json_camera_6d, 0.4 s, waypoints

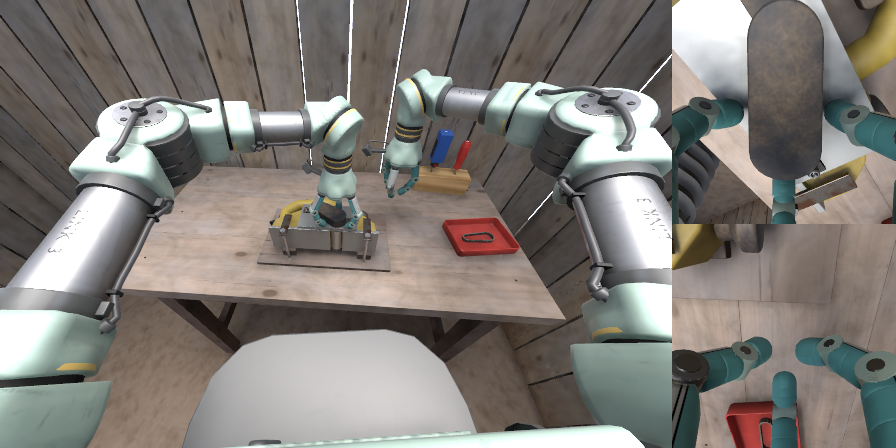R 165 -97 633, -2 72 69, 54 -58 61, 20, tips 0 -18 147, 15 9 147, -15 9 147. L 2 -17 583, -1 70 72, 12 -71 69, 62, tips 0 39 146, 34 -20 147, -33 -19 146. Base. Head -3 46. Camera 547, 0 -69 -72
{"right": {"position": [0.165, -0.097, 0.633], "rotation": [-0.843, -0.384, 0.375, 0.537, -0.578, 0.614], "gripper": 0.020, "thumb": [0.000, -0.018, 0.147], "index": [0.015, 0.009, 0.147], "middle": [-0.015, 0.009, 0.147]}, "left": {"position": [0.002, -0.017, 0.583], "rotation": [-0.993, -0.092, 0.079, 0.121, -0.710, 0.694], "gripper": 0.062, "thumb": [0.000, 0.039, 0.146], "index": [0.034, -0.020, 0.147], "middle": [-0.033, -0.019, 0.146]}, "base": [0.000, 0.000, 0.000], "head": [-0.049, 0.798]}

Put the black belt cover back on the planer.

{"right": {"position": [0.164, -0.104, 0.626], "rotation": [-0.843, -0.385, 0.375, 0.537, -0.578, 0.615], "gripper": 0.020, "thumb": [0.000, -0.018, 0.147], "index": [0.015, 0.009, 0.147], "middle": [-0.015, 0.009, 0.147]}, "left": {"position": [0.002, -0.026, 0.573], "rotation": [-0.993, -0.093, 0.079, 0.121, -0.708, 0.696], "gripper": 0.073, "thumb": [0.000, 0.045, 0.147], "index": [0.036, -0.021, 0.147], "middle": [-0.039, -0.023, 0.147]}, "base": [0.000, 0.000, 0.000], "head": [-0.051, 0.798]}
